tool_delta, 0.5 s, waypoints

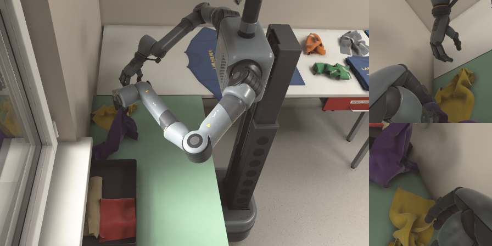R -166 1198 1409, 0 100 -1, -76 -1 -65, 40, tips 17 18 123, 26 75 125, 6 75 125, -15 75 121. L -181 1114 1160, -7 99 11, 38 13 -92, 0, tips 16 -41 123, 24 -49 125, 6 -49 124, -13 -48 121. Base. Camera 2133, 6 72 70, 100 -8 0

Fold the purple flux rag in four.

R500500500500500500499t500499500i500500500m500501500r500500500 L487497437516492470500t505471485i498519491m500508495r500500500 B500500500
